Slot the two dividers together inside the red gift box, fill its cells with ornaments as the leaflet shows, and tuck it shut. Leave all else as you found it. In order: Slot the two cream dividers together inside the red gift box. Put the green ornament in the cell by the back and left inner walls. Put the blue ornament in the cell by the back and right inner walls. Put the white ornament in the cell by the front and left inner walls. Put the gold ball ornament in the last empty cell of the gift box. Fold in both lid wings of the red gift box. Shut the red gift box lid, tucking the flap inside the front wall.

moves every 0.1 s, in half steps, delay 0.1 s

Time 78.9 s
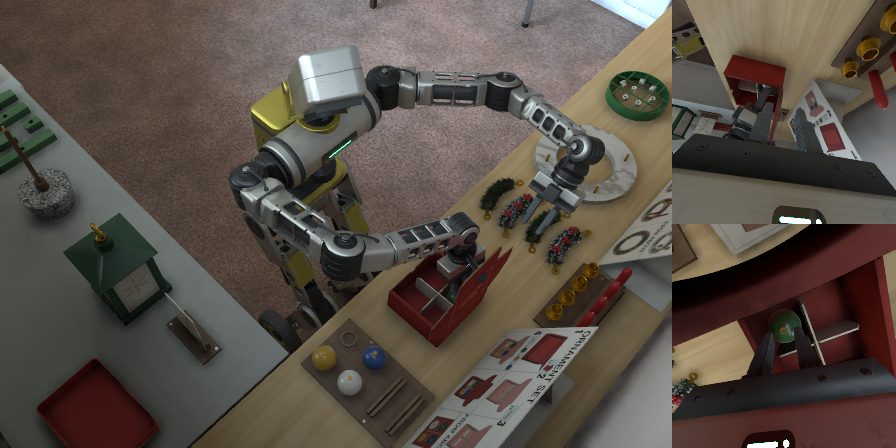C557 R580843424512598483417500444028e507776409 L618810445459582460570500428030e610783530

R436434455
R412468439
R400492432
R397502429e392492453
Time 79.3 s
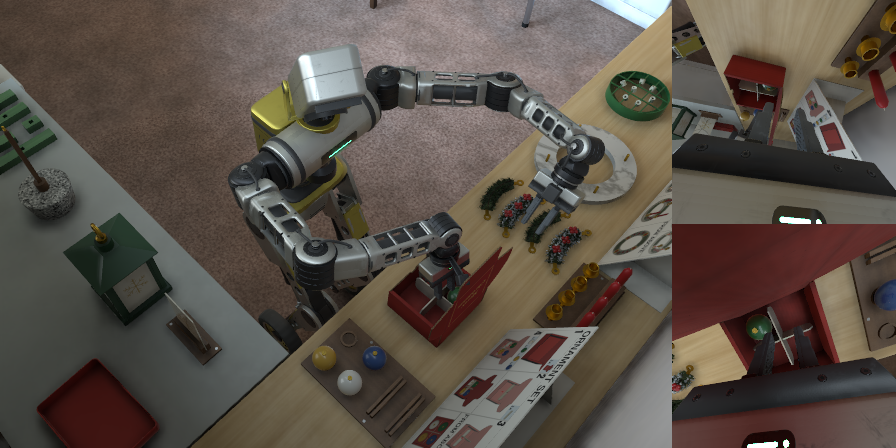C557 R564832413512598483417501444029e493769401 L618810445459582460570500428030e610783530

R397502429
R395502429
R395502429
R397504429
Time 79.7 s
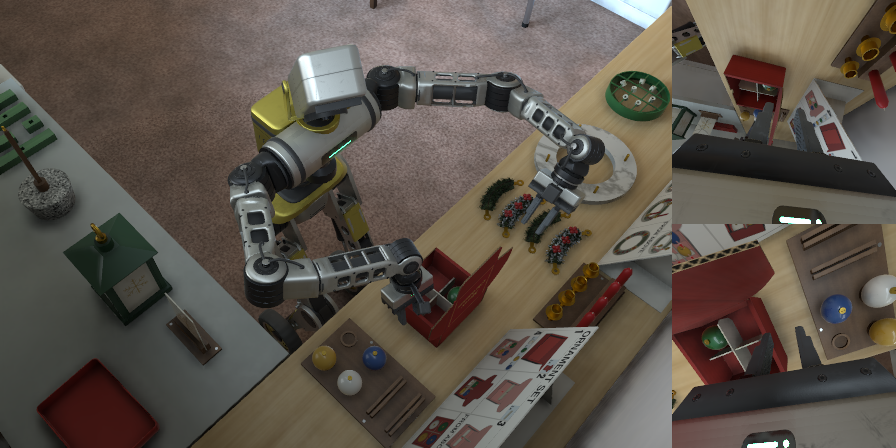C557 R545832400513598483417501444032e469768392 L618810445459582460570500428030e610783530

R410524438
R430554454
R455572472500500502500e464526499
R483566487
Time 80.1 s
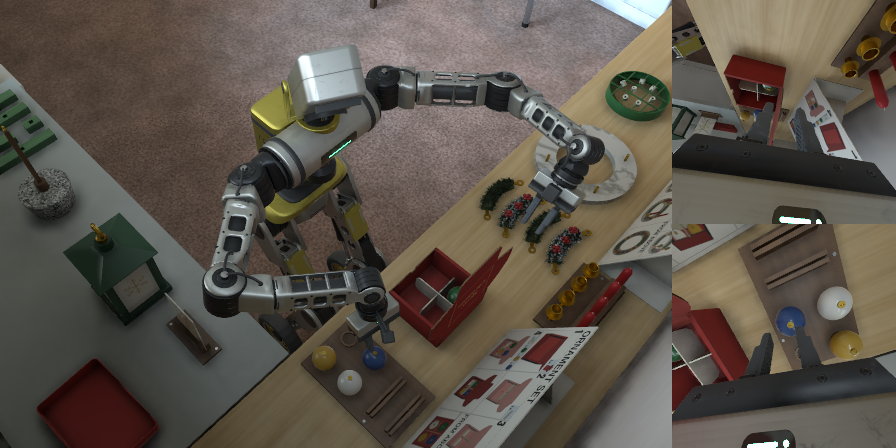C557 R525840386512598483417501444032e448774389 L618810445459582460570500428030e610783530

R498544496
R500520500
hold
hold
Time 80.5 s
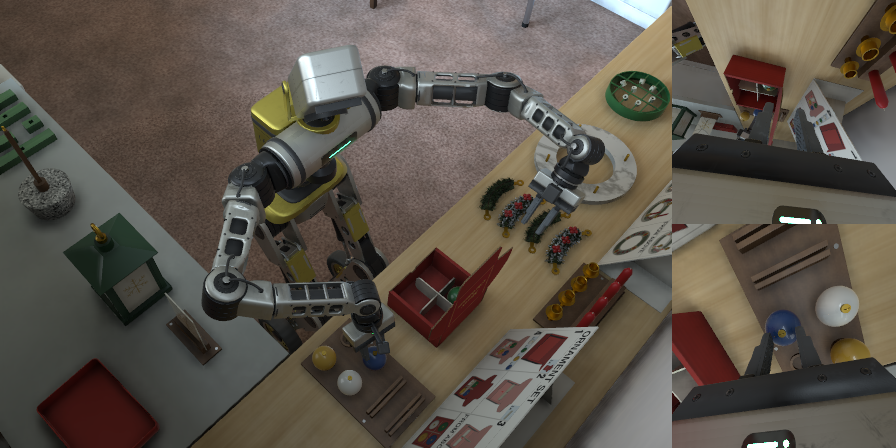C557 R524848385512598483417500444032e448777389 L618810445459582460570500428030e610783530

hold
R502500502500500500475
R502498504
hold
R500494500
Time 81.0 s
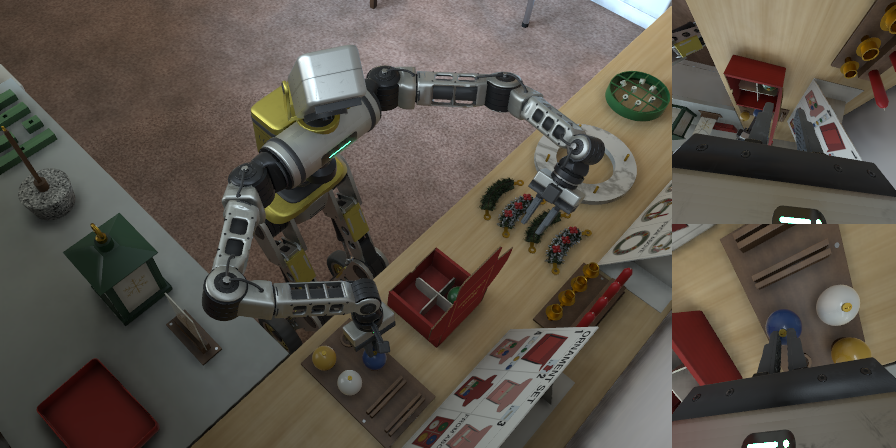C557 R524848385512598483417500444010e448777389 L618810445459582460570500428030e610783530

R500470500
R504442502500500500497
R517416511500500500497
R534410521500500500497
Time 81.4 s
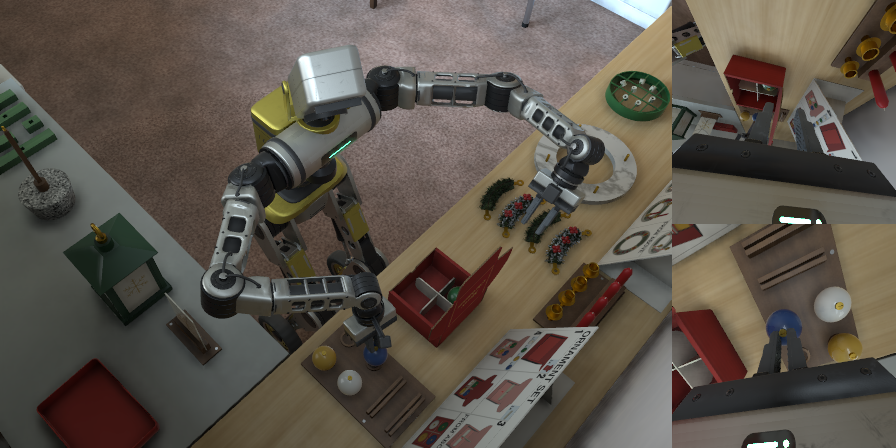C557 R525839386512598483417500444010e447775389 L618810445459582460570500428030e610783530

R563430537
R587460549e593464508
R599484558
R602496559
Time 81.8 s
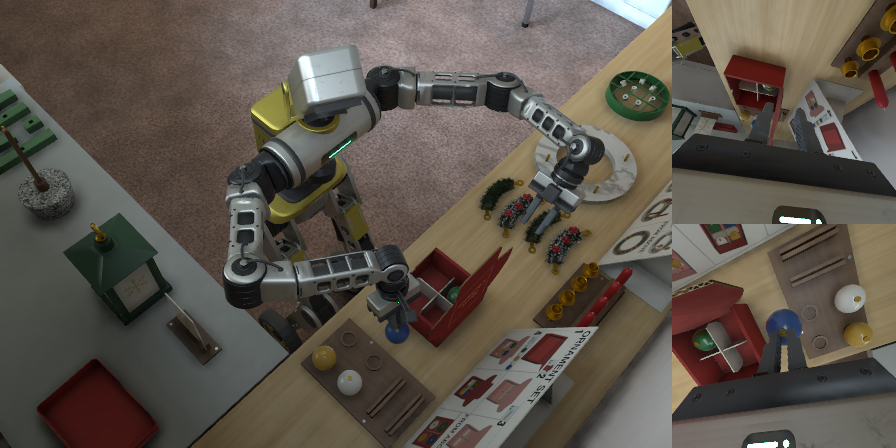C557 R540826394512598483417500444010e459767391 L618810445459582460570500428030e610783530

R600502560
R597502558
R576514546
R553526532
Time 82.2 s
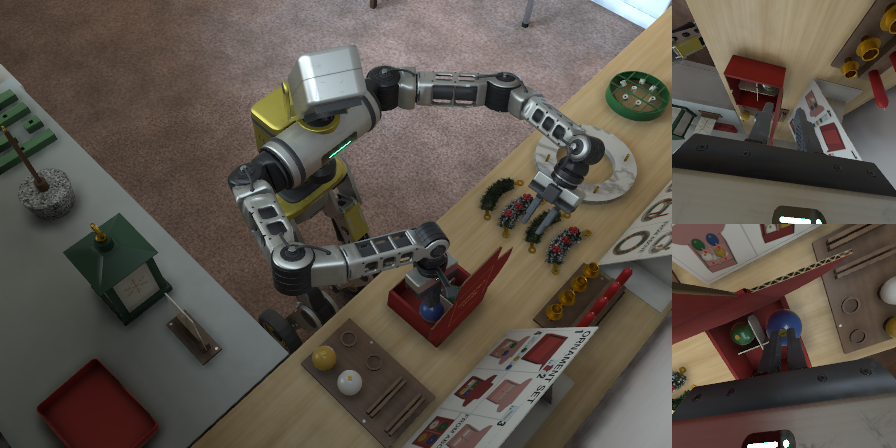C557 R560826407511598483417500444010e483766396 L618810445459582460570500428030e610783530

R525520514
R508508503
hold
hold
R500524500
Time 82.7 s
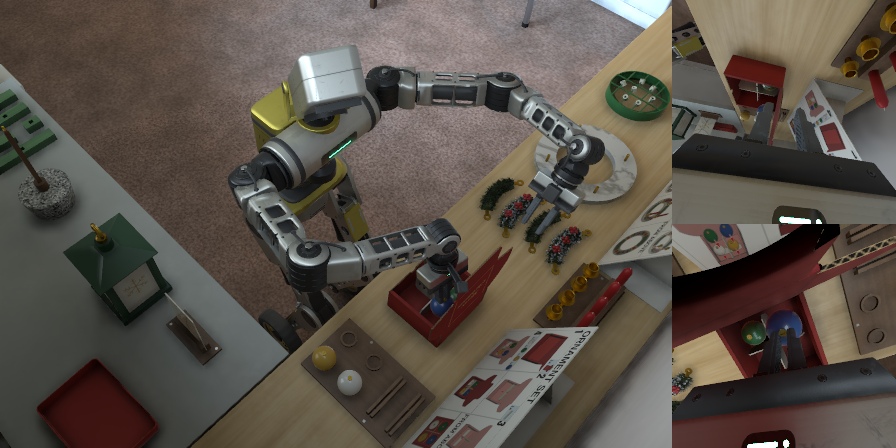C557 R565830410512598483417500444010e490768399 L618810445459582460570500428030e610783530

R498550500e506518497
R498572500e508526497
R500578498
R500566500
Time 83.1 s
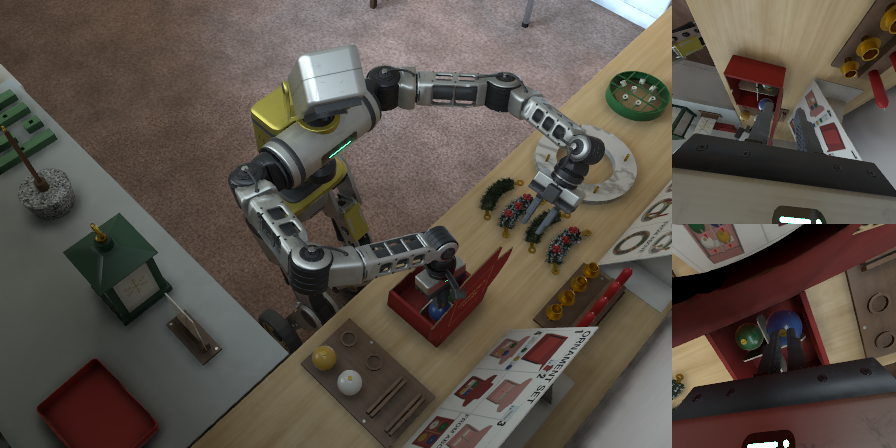C557 R565839410512598483417500444010e491771399 L618810445459582460570500428030e610783530

R500544500
R500520500
hold
hold
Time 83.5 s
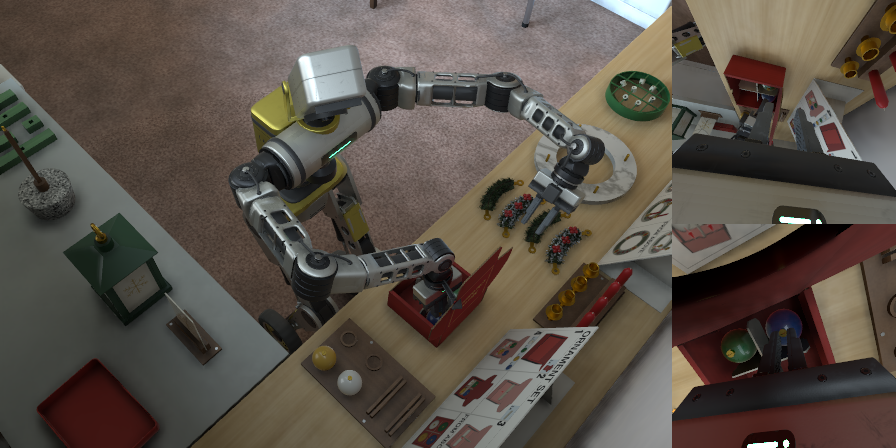C557 R565849410512598483417500444010e492776398 L618810445459582460570500428030e610783530

R498502500500500502518
hold
R500502500500500500500
hold
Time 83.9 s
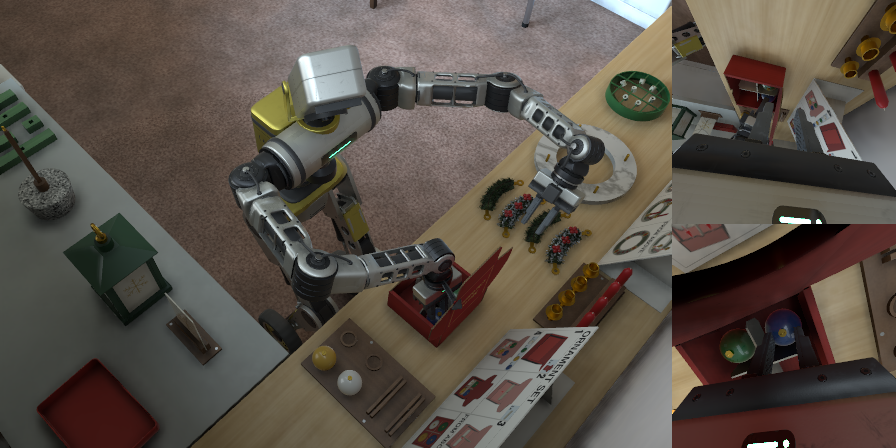C557 R565850410511598483417500444028e492776398 L618810445459582460570500428030e610783530

R500482500
R500450500
R487426491500500500504
R462418473
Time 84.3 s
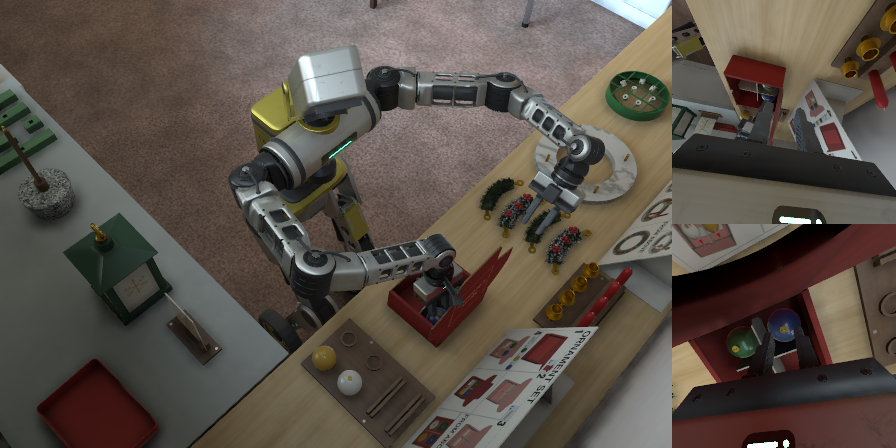C557 R565843410512598483417500444029e491774398 L618810445459582460570500428030e610783530

R434436454
R412468439
R400492430e395496473
R397500429
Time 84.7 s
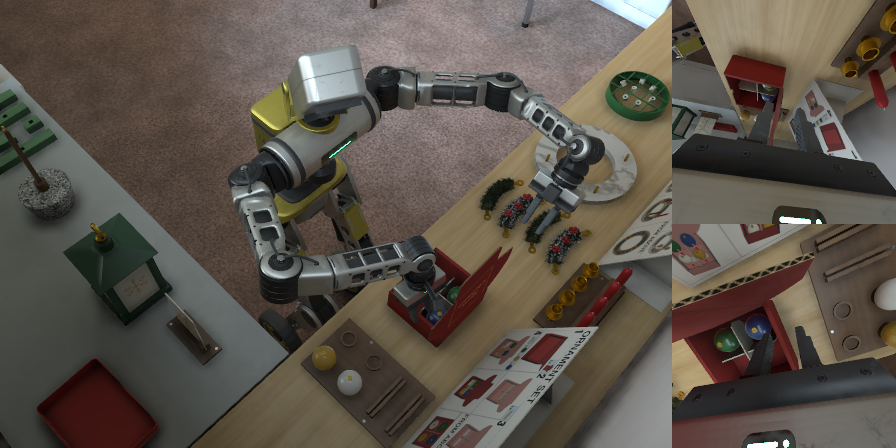C557 R550832399512598483417500444032e476768393 L618810445459582460570500428030e610783530

R398500431
R397502429
R395502429
R395504429
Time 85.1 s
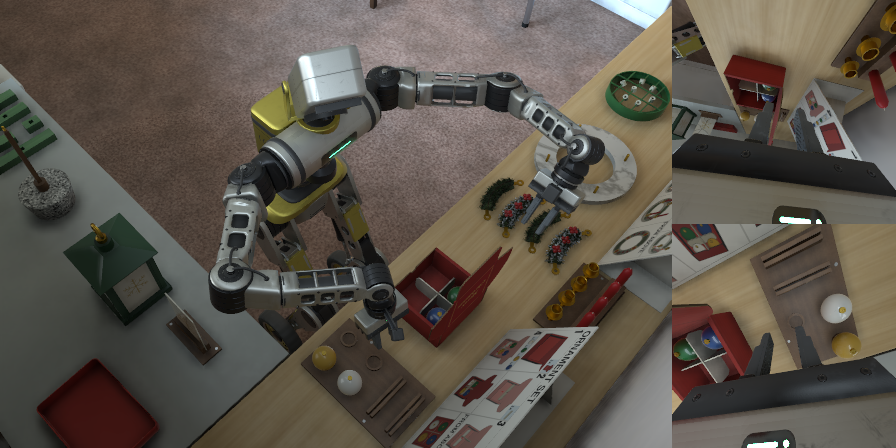C557 R528832383512598483417501444032e452771390 L618810445459582460570500428030e610783530

R410522438e419522513
R432554452e445526511
R457570470e466524507
R481566486
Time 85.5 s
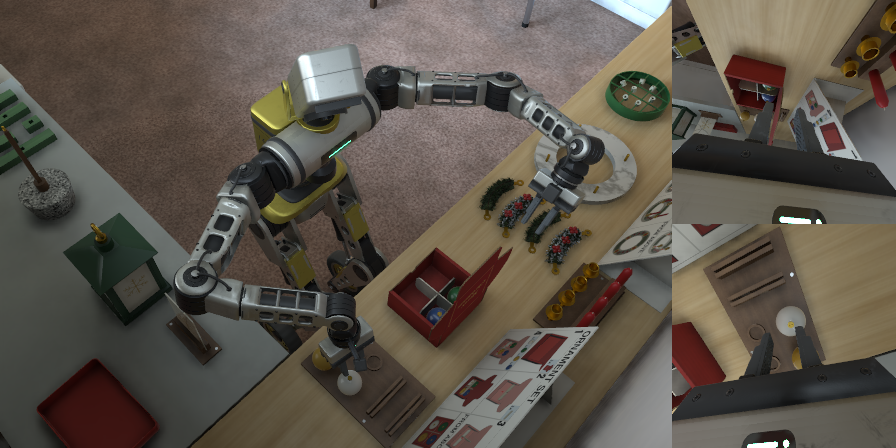C557 R510840371512598483417500444032e434776392 L618810445459582460570500428030e610783530

R496544496
R500520502
R500504502
hold
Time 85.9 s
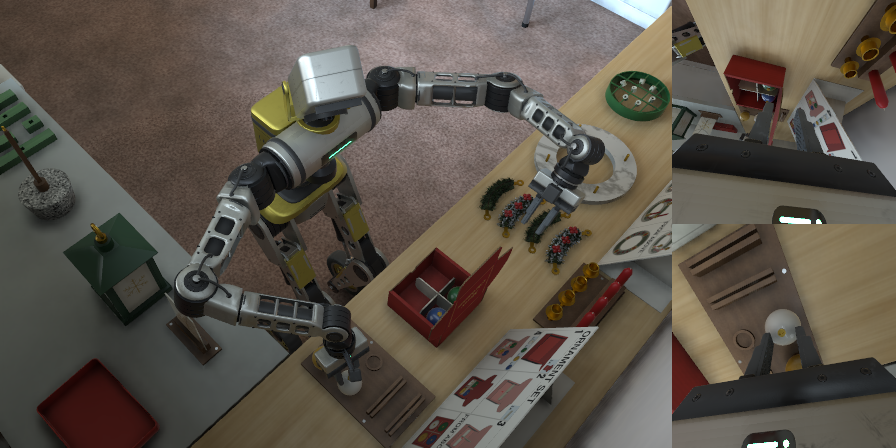C557 R509847370512598483417500444032e433779392 L618810445459582460570500428030e610783530

hold
R502500500500500500475
R504502500
hold
R500496502
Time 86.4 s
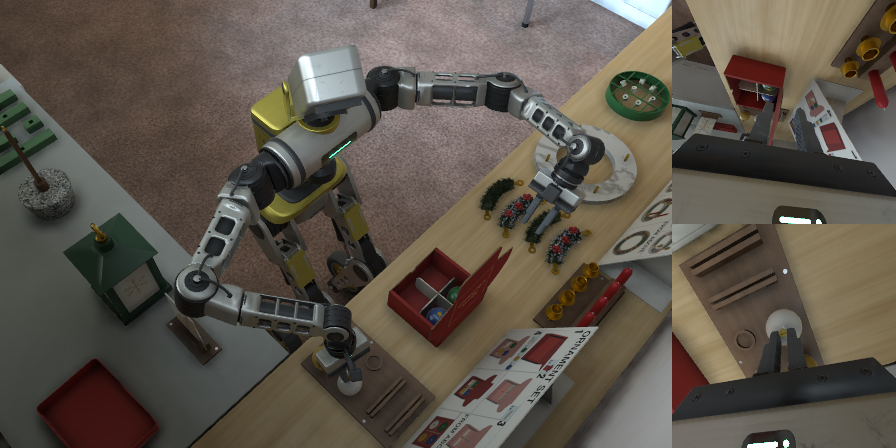C557 R509847370512598483417500444011e433779392 L618810445459582460570500428030e610783530

R500470502
R502440502500500500497
R513414515500500500497
R529408534500500500497
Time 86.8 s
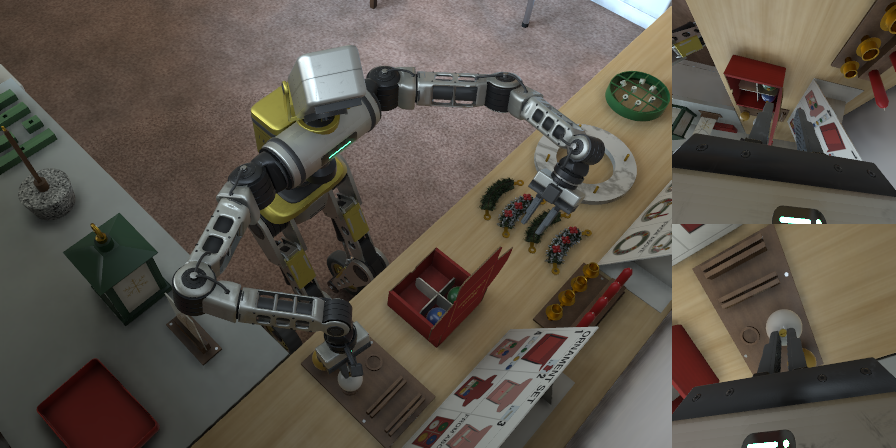C557 R510839371512598483417500444010e432778392 L618810445459582460570500428030e610783530

R551430560500500500497
R567464580500500502497e563462490
R576486590500500502497e580464491
R578496592500500500497e586470495
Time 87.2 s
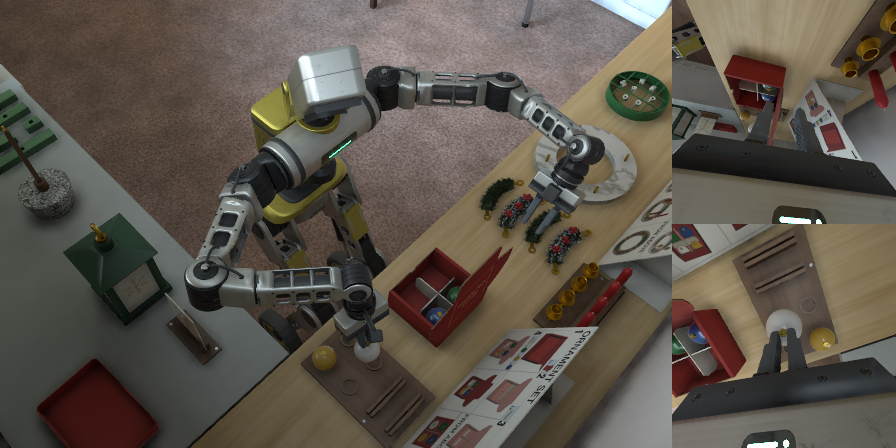C557 R521826385511598483417499444010e441771391 L618810445459582460570500428030e610783530

R578500592500500500497e592476500
R578502592502500500497e597478506
R578502592502500500497e602482513
R578500592500500498497e602484521
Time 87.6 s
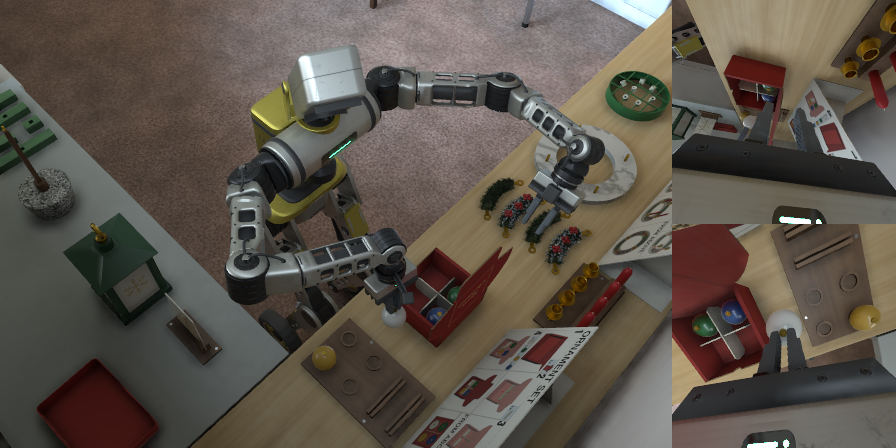C557 R538826405511598483417499444010e461765392 L618810445459582460570500428030e610783530

R576500592500500498497e601486529
R576500592500500500497e602488537
R578500592500500500497e600492545
R576502588e593498550
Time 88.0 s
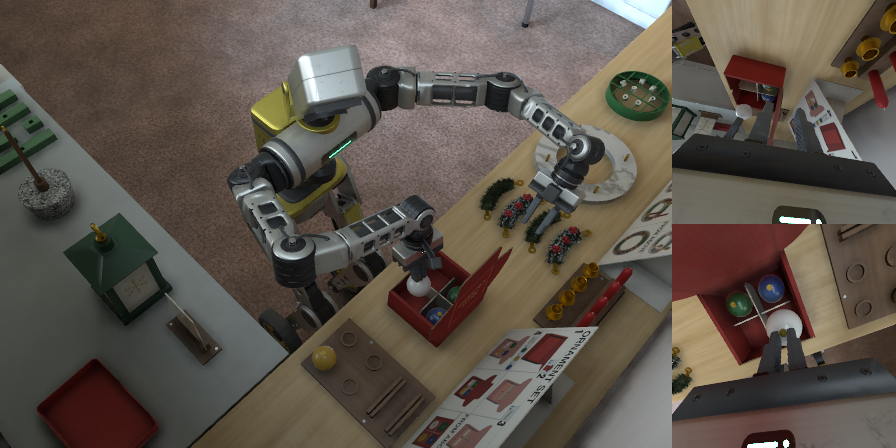C557 R554826425511598482417499444010e483761398 L618810445459582460570500428030e610783530

R558514571502498498497e572506542
R540526549502498498497
R520520522
R507508507500500500497
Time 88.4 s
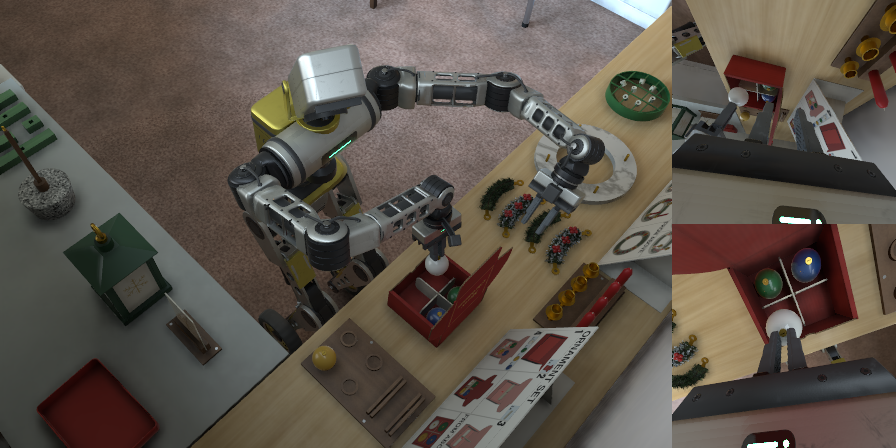C557 R565830439511598483417500444010e500762408 L618810445459582460570500428030e610783530

hold
hold
R498524498
R498550498
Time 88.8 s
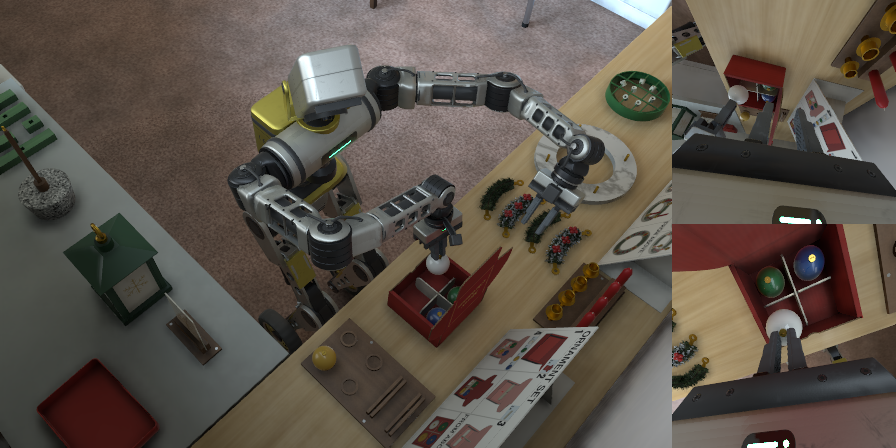C557 R566830439511598483417500444010e501763408 L618810445459582460570500428030e610783530

R500572498
R500578500
R500564500
R498542500
